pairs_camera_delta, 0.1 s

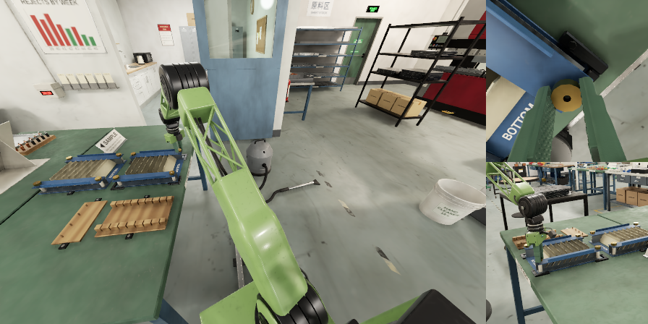R -411 -69 1049, 0 80 60, 49 -52 70, 25. Base. Camera 628, 0 -80 -60

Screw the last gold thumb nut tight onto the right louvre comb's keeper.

position x=+1 y=+0 z=+0 rotation rx=+0.0 ry=+16.8 rz=+12.7 grip=-25 | base forward=+0 left=+0 turn_left=+0.0
